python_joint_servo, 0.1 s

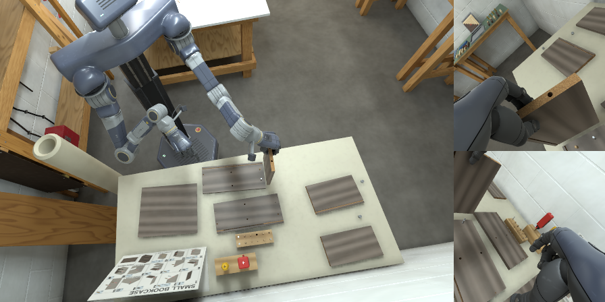R joints 26 32 -71 124 -10 -97 48, 453 -62 1047, 29 0 -96, 96 0 29, 51, tips 15 2 124, 15 92 126, 7 44 74, -10 40 66, -22 40 59. L joints -4 65 -16 49 -20 -96 61, 688 197 1056, 2 1 -100, -60 -80 -2, 8, tips 16 -36 124, 24 -59 125, 6 -59 125, -10 -43 56, -22 -42 51. Torso joints 653. Base. Camera 928 -154 2031, -35 20 -91, 65 76 -8
right.servo_j([0.452, 0.556, -1.235, 2.160, -0.177, -1.699, 0.838])
right.gripper.move(0.051)
right.move_thumb(0.015, 0.002, 0.124)
right.move_index(0.015, 0.092, 0.126)
right.move_middle(0.007, 0.044, 0.074)
right.move_ring(-0.010, 0.040, 0.066)
right.move_little(-0.022, 0.040, 0.059)
left.servo_j([-0.068, 1.135, -0.285, 0.862, -0.343, -1.672, 1.068])
left.gripper.move(0.008)
left.move_thumb(0.016, -0.036, 0.124)
left.move_index(0.024, -0.059, 0.125)
left.move_middle(0.006, -0.059, 0.125)
left.move_ring(-0.010, -0.043, 0.056)
left.move_little(-0.022, -0.042, 0.051)
torso.move(0.653)
base.move(0.000, 0.000, 0.000)

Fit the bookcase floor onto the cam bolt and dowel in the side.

right.servo_j([0.453, 0.555, -1.236, 2.162, -0.178, -1.699, 0.837])
right.move_index(0.015, 0.093, 0.126)
left.servo_j([-0.073, 1.110, -0.282, 0.913, -0.343, -1.692, 1.077])
left.gripper.move(0.000)
left.move_thumb(0.023, -0.083, 0.094)
left.move_index(0.018, -0.030, 0.109)
left.move_middle(0.005, -0.035, 0.110)
left.move_ring(-0.011, -0.043, 0.056)
left.move_little(-0.022, -0.041, 0.051)
